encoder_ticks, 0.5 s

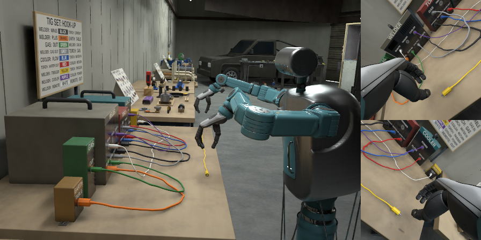R joints 57 86 -26 75 89 -67 -16, 516 -629 936, 2 -6 -100, 100 1 2, 28, tips 15 25 124, 24 68 126, 6 68 125. L joints 109 35 -82 124 60 -98 83, 513 115 933, 2 8 -100, -100 0 -2, 28, tips 16 -25 124, 24 -68 126, 7 -68 126. Torso joints 172. Base. Camera 586 1480 1324, 3 -98 -21, -100 -4 3
2697,3029,1752,2901,3066,1283,1865,28,15,25,124,24,68,126,6,68,125,3289,2447,1112,3459,2729,929,2993,28,16,-25,124,24,-68,126,7,-68,126,172,0,0,2048

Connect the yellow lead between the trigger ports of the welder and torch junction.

2598,3049,1698,2911,3126,1429,1854,27,15,26,124,24,68,126,6,68,125,3227,2451,1047,3477,2635,964,3036,28,16,-25,124,24,-68,126,7,-68,126,172,0,0,2048
